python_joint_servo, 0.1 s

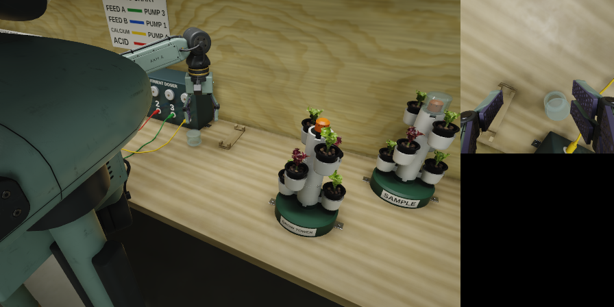R joints -51 102 77 92 -103 -102 -65, 747 25 157, -1 -1 -100, -35 94 0, 82. Torso joints 599. Base. Camera -35 -355 606, 77 28 -57, 33 -94 -1
arm.servo_j([-0.882, 1.782, 1.347, 1.613, -1.805, -1.781, -1.135])
arm.gripper.move(0.082)
torso.move(0.599)
base.move(0.000, 0.000, 0.000)

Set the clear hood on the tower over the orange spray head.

arm.servo_j([-0.892, 1.738, 1.381, 1.520, -1.734, -1.766, -1.016])
